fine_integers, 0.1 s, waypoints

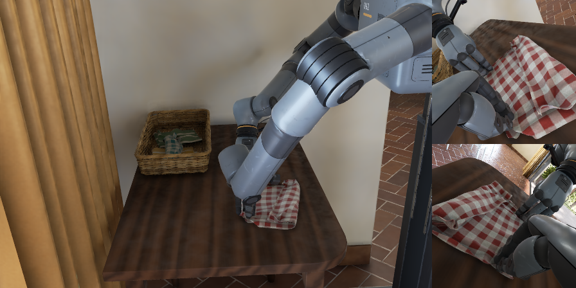R 420 -79 20, 1 1 -100, 12 99 1, 0, tips 15 43 124, 24 48 124, 6 48 125, -13 48 121. L 445 76 20, -1 0 -100, 18 98 0, 0, tips 15 -39 124, 23 -47 124, 6 -50 125, -13 -47 121. Base. Camera 538 1063 648, -1 -92 -40, -100 3 -4
42027,-7890,1984,1842,31294,223,0,1468,4253,12378,2356,4805,12415,560,4843,12515,-1262,4762,12073,44483,7631,2008,-2814,-31177,51,0,1524,-3936,12370,2349,-4731,12388,560,-5020,12484,-1259,-4736,12109,0,0,0

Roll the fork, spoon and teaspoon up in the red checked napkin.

42036,-7906,2654,2019,31272,232,0,2015,6931,11174,2257,3313,11709,560,4007,12024,-1225,4876,12089,44482,7656,2602,-2812,-31178,53,0,2033,-6721,11103,2266,-3222,11654,560,-4079,12006,-1310,-4800,12108,19,-1,-1
